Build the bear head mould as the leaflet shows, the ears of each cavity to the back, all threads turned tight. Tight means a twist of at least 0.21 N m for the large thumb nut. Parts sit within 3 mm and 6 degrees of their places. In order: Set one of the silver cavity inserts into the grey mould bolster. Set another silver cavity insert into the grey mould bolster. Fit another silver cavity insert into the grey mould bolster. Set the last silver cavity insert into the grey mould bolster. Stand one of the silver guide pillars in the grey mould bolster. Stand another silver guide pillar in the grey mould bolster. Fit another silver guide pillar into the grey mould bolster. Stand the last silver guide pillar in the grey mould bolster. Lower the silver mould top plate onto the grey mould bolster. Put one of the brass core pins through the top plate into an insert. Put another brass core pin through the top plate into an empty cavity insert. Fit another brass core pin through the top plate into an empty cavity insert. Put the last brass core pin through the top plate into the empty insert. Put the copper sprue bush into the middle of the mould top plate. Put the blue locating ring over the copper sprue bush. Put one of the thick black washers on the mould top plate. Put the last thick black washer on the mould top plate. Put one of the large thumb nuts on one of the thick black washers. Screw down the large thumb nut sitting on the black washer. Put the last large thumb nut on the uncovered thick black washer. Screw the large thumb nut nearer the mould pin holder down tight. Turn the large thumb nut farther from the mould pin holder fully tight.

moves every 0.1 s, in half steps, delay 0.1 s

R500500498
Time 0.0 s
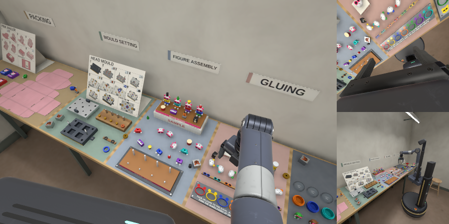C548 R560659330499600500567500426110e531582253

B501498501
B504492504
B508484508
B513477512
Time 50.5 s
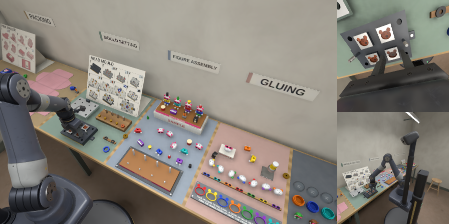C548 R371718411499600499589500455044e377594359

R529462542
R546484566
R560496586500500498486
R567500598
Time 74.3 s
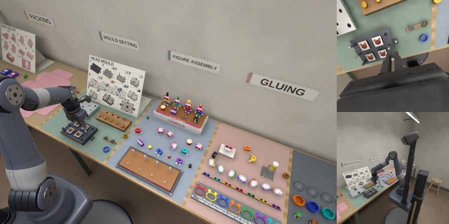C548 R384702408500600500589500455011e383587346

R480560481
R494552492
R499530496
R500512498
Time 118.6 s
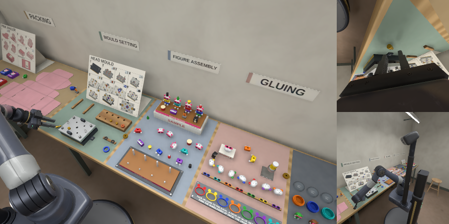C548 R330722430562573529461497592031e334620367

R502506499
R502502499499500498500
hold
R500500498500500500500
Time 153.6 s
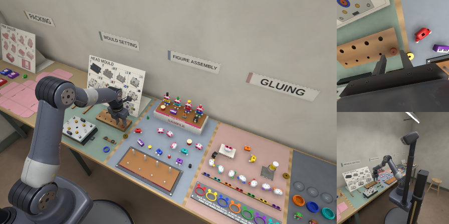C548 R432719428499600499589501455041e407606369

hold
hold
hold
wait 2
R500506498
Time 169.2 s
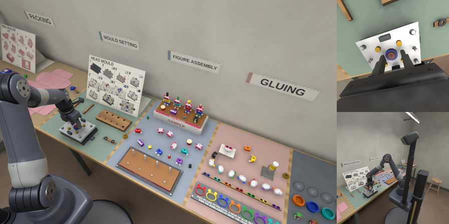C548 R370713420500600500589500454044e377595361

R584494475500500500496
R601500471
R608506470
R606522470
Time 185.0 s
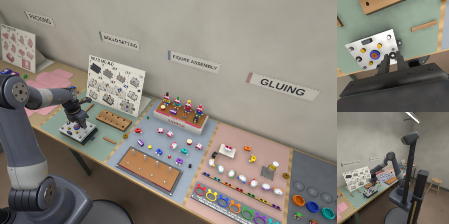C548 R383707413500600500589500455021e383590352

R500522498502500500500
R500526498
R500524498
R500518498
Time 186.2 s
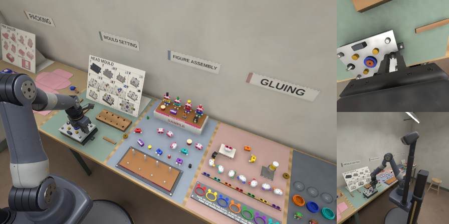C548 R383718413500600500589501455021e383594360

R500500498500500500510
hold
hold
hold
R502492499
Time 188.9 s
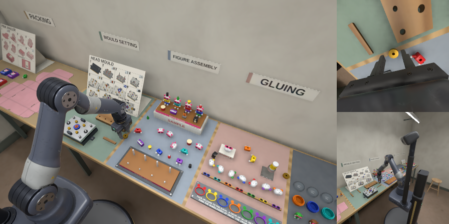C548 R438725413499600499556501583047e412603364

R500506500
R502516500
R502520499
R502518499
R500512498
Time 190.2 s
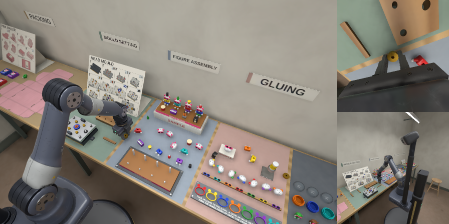C548 R438731413499600500555501583030e413606367

hold
hold
hold
R498490500
R494478501500496498500
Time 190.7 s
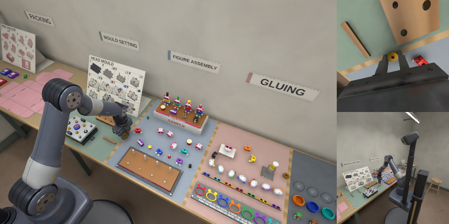C548 R438731413499600500555501584029e413606367

R479450503500484498500
R459424507500470500500
R434410511500450500500
R412406514500434500500
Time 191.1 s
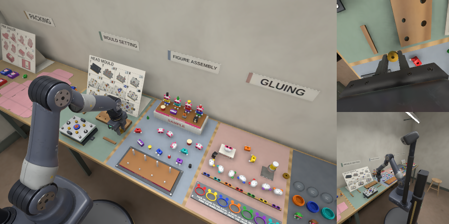C548 R431718414500600500540500592029e408600362

R397412517498422500500
R389424519498416501500
R384450522500412502500
R386478520500414502500
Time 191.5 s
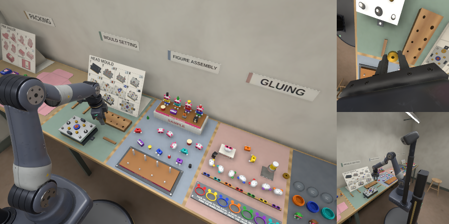C548 R408700419500600500481500598029e394591354

R384492520500414502500
R384498520500412502500
R386500520502412500500
R386500520502414500500
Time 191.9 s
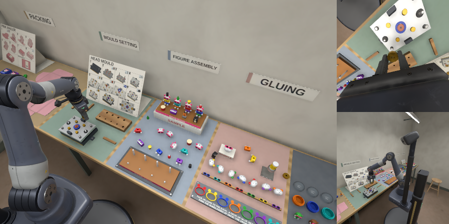C548 R382699423500600499424501564029e384591354

R393500518500418502500
R399502517500424502500
R421510514500440502500
R442522509500456500500
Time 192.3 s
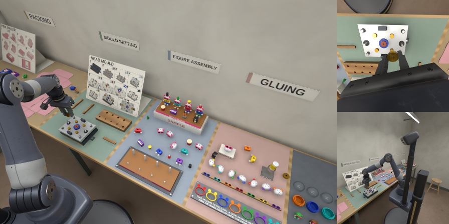C548 R359699427500600500401500510029e374594358

R468526505502474500500
R487522501501490502500
R498510500500498502500
hold
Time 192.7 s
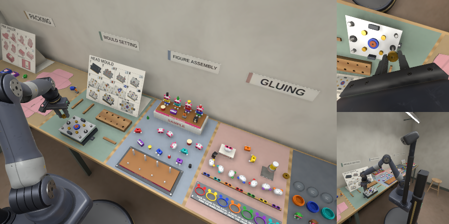C548 R353704429500600500400500493029e370597362

hold
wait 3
R503498497
hold
hold
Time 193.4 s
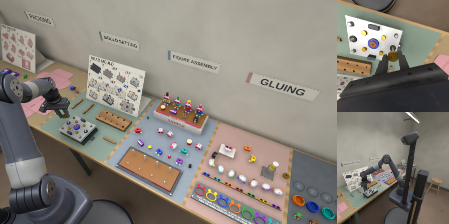C548 R353705428500600500400500493029e370597362

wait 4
R500514498
R500528498
R500532498
R500530498
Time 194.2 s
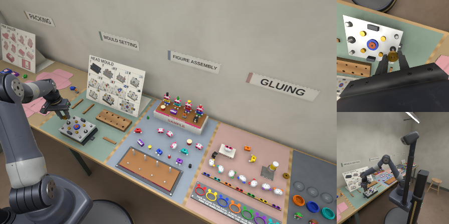C548 R353708429500600499400500494029e369598363

R500522498
R503514497
R503514497
R500516498
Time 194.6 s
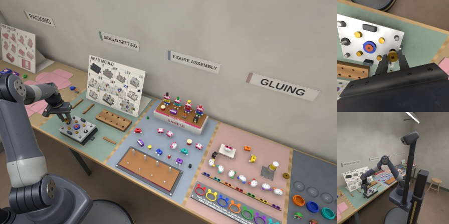C548 R353713428500600500400500494029e369600366

R500510498
R500502498502502500500
R500500498502522500500
R502500499500548500500
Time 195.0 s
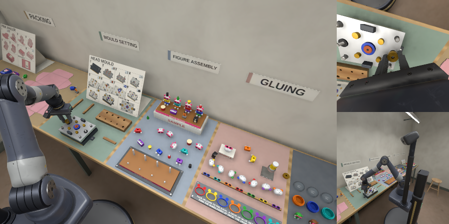C548 R353715429500600500400500494029e368601367

R502500499500578500500
R502500499500600500500
R502500499500610500500
R500500498500614500500
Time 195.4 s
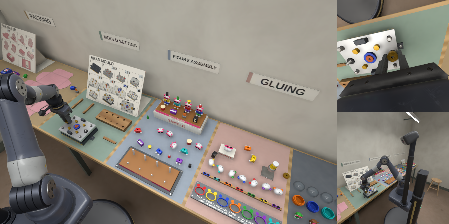C548 R353715429500600500411500546029e368601367

R500500498500612500500
R502500499500610500500
R502500499500610500500
R502500499502612500500
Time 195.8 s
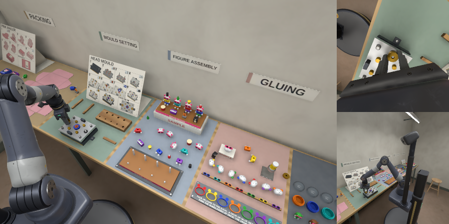C548 R353715428500600499476501597029e368601367

R502500499502612500500
R502500499500612500500
R502500499500610500500
R502500499502612500500
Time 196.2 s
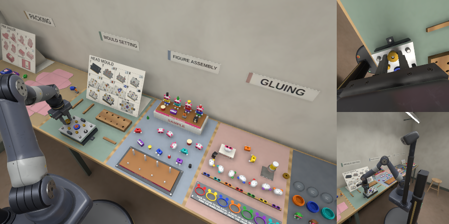C548 R353715428500600499557501582029e368601367

R502500499502612500500
R502500499500610500500
R502500499500610500500
R502500499502610500500
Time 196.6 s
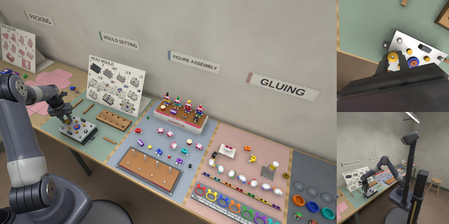C548 R353716428499600500599501512029e368601367

R502500499500612500500
R502500499500610500500
R502498499502610500500
R502498499502612500500
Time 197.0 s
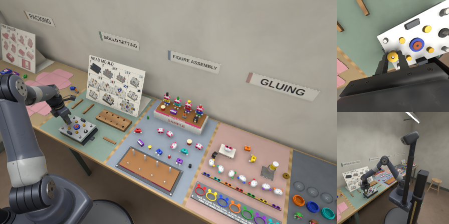C548 R353716428499600500575500434029e368601367

R502498499500612500500
R502498499502612500500
R502498499502612500500
R502498499500612500500
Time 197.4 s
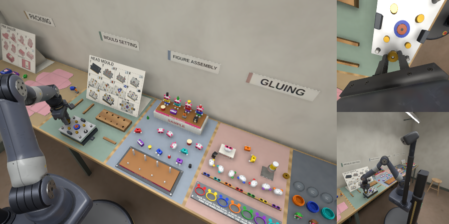C548 R353716428500600500500500400029e368601367

R502498499500610500500
R502498499502606500500
R500498498502590500500
R500498498500564500500
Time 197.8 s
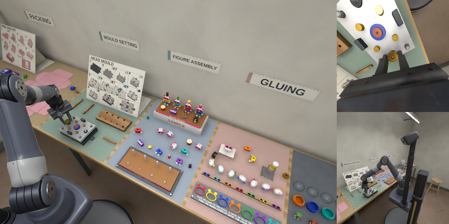C548 R353716429500600500426500432029e368601367

R500498498500534500500
hold
hold
R502498499500476500510
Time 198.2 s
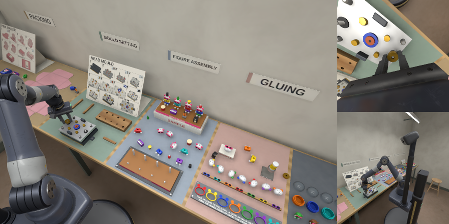C548 R353716429500600500409500458029e368601367

R502498499500450500508
R502498499500422500500
R500498498500400500500
R500498498500390500500
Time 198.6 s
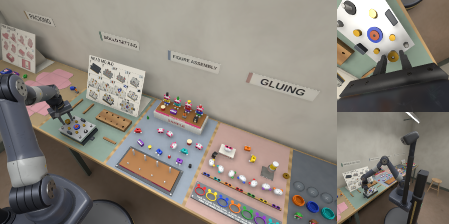C548 R353716429500600500430500429037e368601367

R500498498500390500500
R500498498500390500500
R500498498500388500500
R500498498500388500500
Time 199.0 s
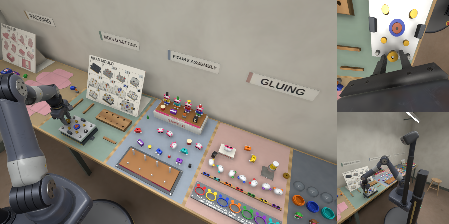C548 R353716428500600500505500400037e368601367

R502500499500390500500
R502500499500390500500
R500498498500388500500
R500498498500390500500
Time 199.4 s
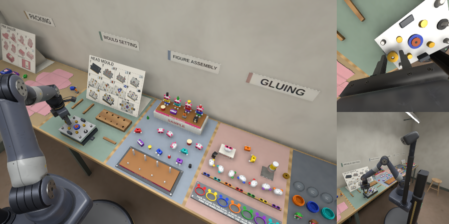C548 R353716428499600500579500438037e368601367

R500498498500390500500
R500498498500390500500
R500498498500390500500
R502500499500390500500
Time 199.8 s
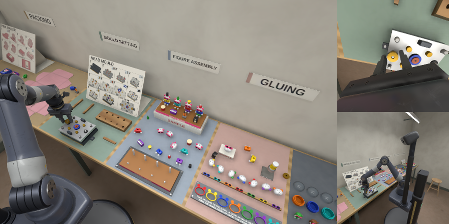C548 R353716428499600500599501517037e368601367

R502500499500388500500
R500498498500388500500
R500498498500390500500
R500498498502390500500
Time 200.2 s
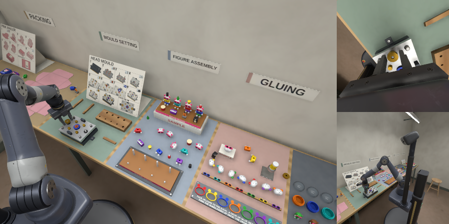C548 R353716428499600499553501585037e368601367

R502498499502388500500
R502498499500390498500
R500498498500390498500
R500500498500388500500
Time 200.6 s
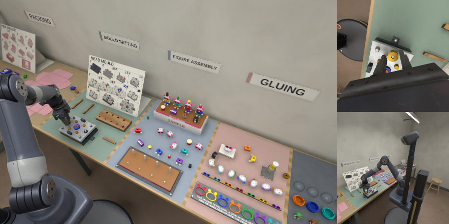C548 R353716428500600500472500596037e368601367

R500500498500390500500
R500498498500390500500
R500498498500392500500
R502498499500412500500
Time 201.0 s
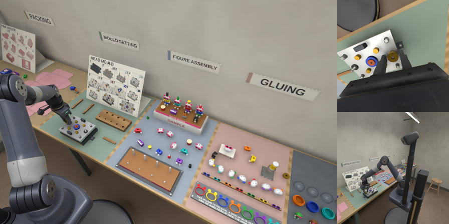C548 R353716428500600500410500543037e368601367

R502498499500442500463
R500498498500490500500
R500498498500538500500
R502498499502576500500
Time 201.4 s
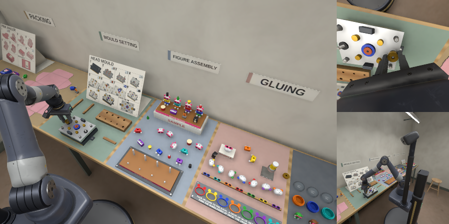C548 R353716428500600500400500502029e368601367

R502498499502600500500
R502498499500610500500
R502498499500612502500
R502498499500612500500
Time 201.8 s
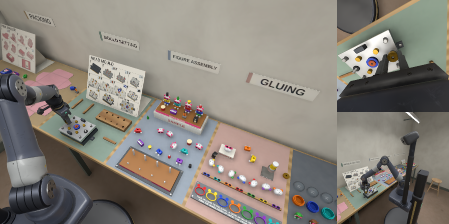C548 R353716428500600500424500565028e368601367

R500498498500612500500
R500498498500610500500
R500498498500610500500
R500498498500612500500
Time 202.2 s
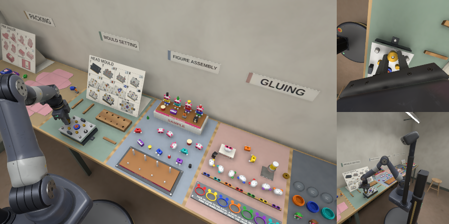C548 R353716428500600500498500600027e368601367

R500498498500610500500
R500498498500612500500
R500498498500612500500
R500498498502610500500
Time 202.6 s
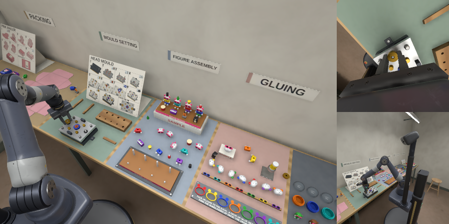C548 R353716428500600500574500568027e368601367

R502500499502610500500
R502500499500610500500
R502500499500612500500
R500500498502610500500
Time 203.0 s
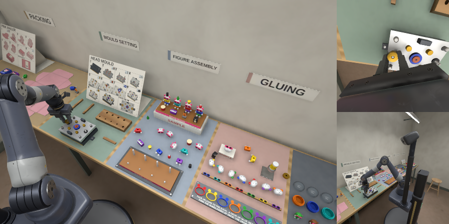C548 R353716428500600500600500490027e368601367

R500500498500612500500
R502500499500610500500
R502500499502612500500
R502500499502610500500
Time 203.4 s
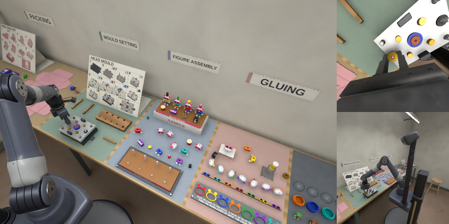C548 R353716428500600500559500419027e368601367

R502500499502612500500
R502500499502610500500
R502500499502612500500
R502500499502612500500
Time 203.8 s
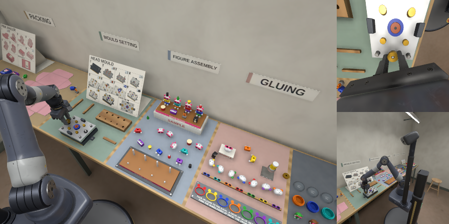C548 R353716428500600500479500402027e368601367

R502500499500608500500
R502500499500588500500
R503500497502564500500
R503498497500534500500
